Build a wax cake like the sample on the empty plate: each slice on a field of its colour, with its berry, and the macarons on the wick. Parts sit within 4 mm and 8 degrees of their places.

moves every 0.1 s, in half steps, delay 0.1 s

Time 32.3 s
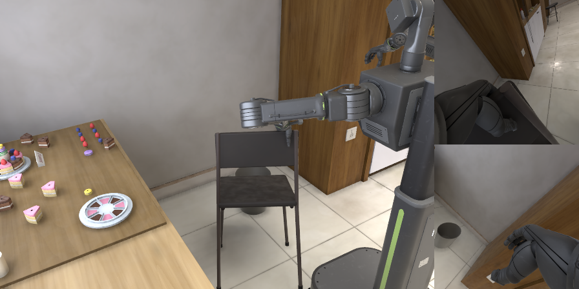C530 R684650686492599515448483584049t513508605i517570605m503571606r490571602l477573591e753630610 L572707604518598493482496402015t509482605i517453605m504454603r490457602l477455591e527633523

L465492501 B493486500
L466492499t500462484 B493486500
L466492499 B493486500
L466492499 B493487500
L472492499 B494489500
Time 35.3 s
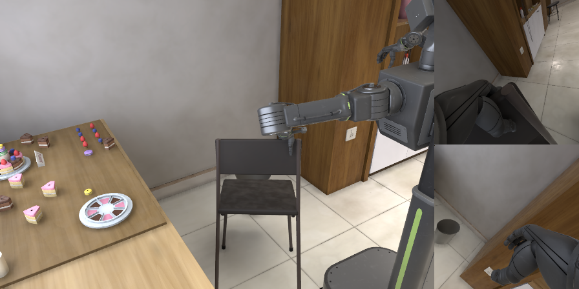C530 R698649686491599515449483584049t513508605i517570605m503571606r490571602l477573591e767630611 L572709586519598493485496401015t507482605i518455605m504455603r490456602l477455591e540630505

L496526409500498500500t499464486
L496526412
L498528414t499464486
L497530416497498500500
L496530421497498500500
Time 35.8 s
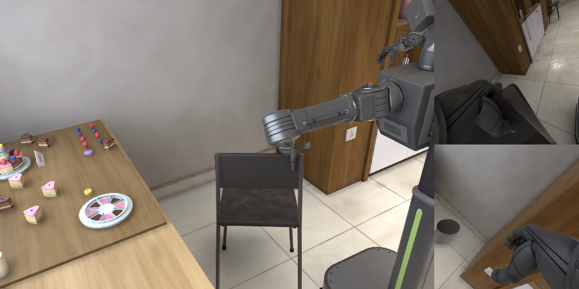C530 R698649686492599515448483584049t513508605i517570605m503571606r490571602l477573591e767630611 L571716566519598496487498401014t506482605i518456604m504455602r489456602l477455591e544629487

L499530424
L501528432t502462485i498524485r501506497
L503528439493500501500t503461483i498526484m500507496
L502524448t504460482i498526483m500508496
L504522458490500501500t505459482i498527483
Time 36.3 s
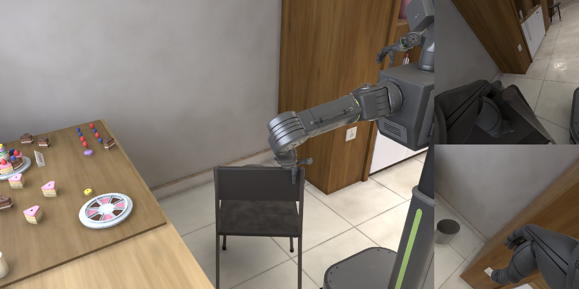C530 R697649686492599515448483584049t513508605i517570605m503571606r490571602l477573591e767630611 L570722552520598499489501401014t505481604i517455605m503454602r489454602l477454591e547627479

L503516469t506458480i498528481m501509495
L503512477t506457480i498529481m501510495
Lt507457479i498529480
Lt507456479
Lr501508497
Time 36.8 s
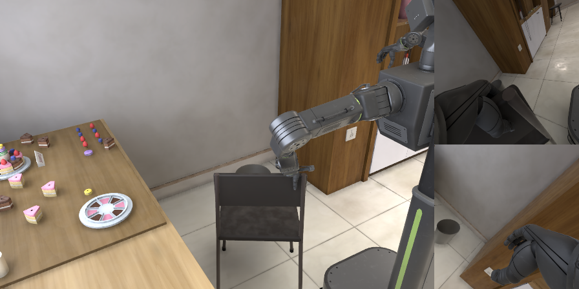C530 R698649685492599515448483584049t513508605i517570605m503571606r490571602l477573591e767630611 L571724547520598501490503401014t505480604i517454605m503454602r489454602l477454592e548626477

hold
Lt507457479
L500504497
L500506492t507458480r502508496
L498508483
L498510477
L496510476
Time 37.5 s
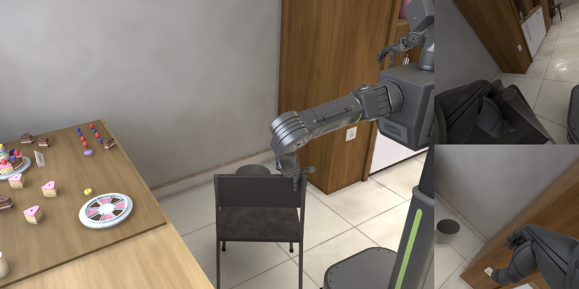C530 R698649685492599515449483584049t513508605i517570605m503571606r490571602l477573591e767630611 L571725546520598501490503401014t505480604i517454605m503454602r490454602l477454592e548626477

L495510474t508457480i498530480m501511494r501507497
L493508476
L492508477484502501500
L492518480t505465487i499524486r500505498
Lt501488498i499509497m502504499r500502499l500501500
